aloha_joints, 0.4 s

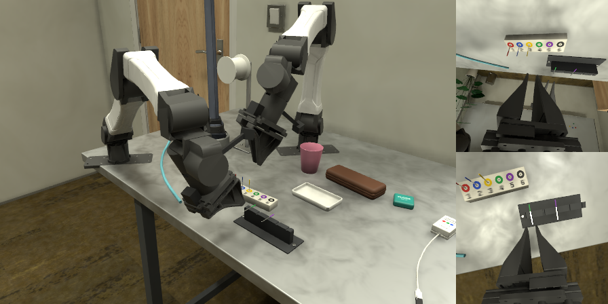R joints 26 49 55 71 64 77, 442 10 66, -13 43 -89, 78 60 17, 14. L joints 34 1 109 42 73 -27, 335 75 106, 20 -49 -85, 91 41 -2, 14. Camera 1060 -93 453, -91 12 -40, 13 99 0
[0.598, 0.021, 1.906, 0.735, 1.274, -0.470, 0.19, 0.449, 0.859, 0.966, 1.239, 1.112, 1.349, 0.19]

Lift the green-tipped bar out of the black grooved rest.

[0.583, -0.046, 1.923, 0.696, 1.351, -0.213, 0.19, 0.449, 0.859, 0.960, 1.242, 1.112, 1.349, 0.18]
